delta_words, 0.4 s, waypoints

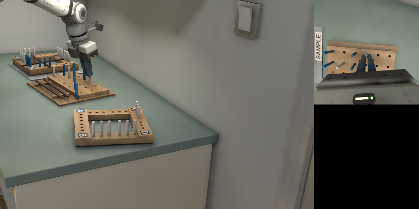R -226 440 1431, 18 97 19, 75 -1 -66, 6. Base. Camera 1303, 2 36 93, 100 -5 0

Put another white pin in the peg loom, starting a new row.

R right 1 up 23 near 1 tipaway 0 close 6 B500500500
